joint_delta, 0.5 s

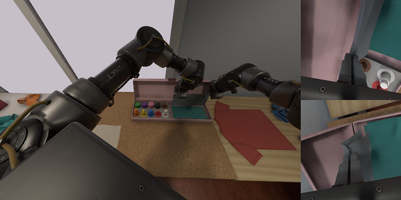R joints 96 2 -117 50 -46 9 -151, 761 -50 975, 42 23 -88, -77 -42 -48, 2. L joints 104 1 -126 78 -66 -7 106, 667 130 969, 43 23 -87, -77 -42 -49, 2. Torso joints 768. Base. Head 30 47. Camera 119 40 1464, 59 34 -73, 50 -87 0

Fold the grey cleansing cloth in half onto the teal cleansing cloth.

R465457478401530530474498 L468505510460503475464498 T501 B500500500 E500501
